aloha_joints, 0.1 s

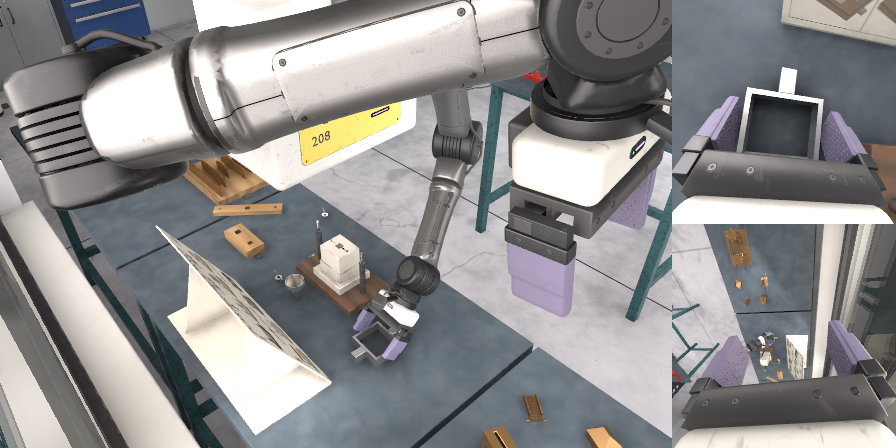R joints 119 35 -97 79 -68 97 41, 580 -204 754, 9 10 -99, 9 -99 -9, 94. L joints -14 31 -62 91 56 -24 108, 74 48 25, -4 -71 -70, -100 6 0, 94. Torso joints 681. Base. Camera 717 -515 1016, -64 47 -61, 63 77 -6
[-0.246, 0.541, -1.078, 1.580, 0.978, -0.423, 1.876, 1.00, 2.078, 0.612, -1.686, 1.384, -1.184, 1.689, 0.714, 1.00, 0.681, 0.000, 0.000, 0.000]

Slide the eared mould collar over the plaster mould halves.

[-0.247, 0.541, -1.077, 1.582, 0.977, -0.424, 1.878, 0.78, 2.078, 0.612, -1.686, 1.384, -1.184, 1.689, 0.714, 1.00, 0.681, 0.000, 0.000, 0.000]
